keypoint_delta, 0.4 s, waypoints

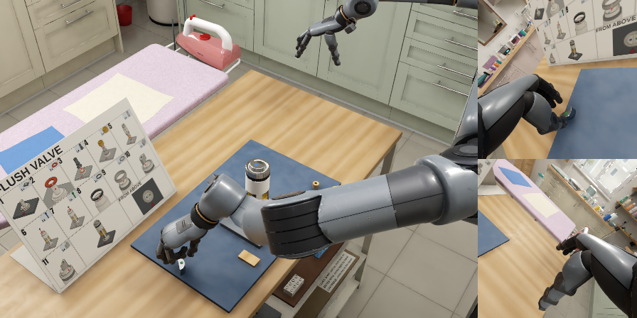R 232 846 1364, 0 100 0, -89 0 45, 96, tips 17 -13 122, 29 106 123, 6 107 125, -18 107 121. L -140 1018 775, 0 100 0, 97 0 23, 28, tips 16 -24 123, 25 -69 125, 6 -69 125, -13 -40 66. Base. Camera 1940, 0 68 74, 100 0 0

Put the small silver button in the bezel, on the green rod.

R500500500 L500528500504501500495501499t500500500i500500500m500500500r500500500 B500500500
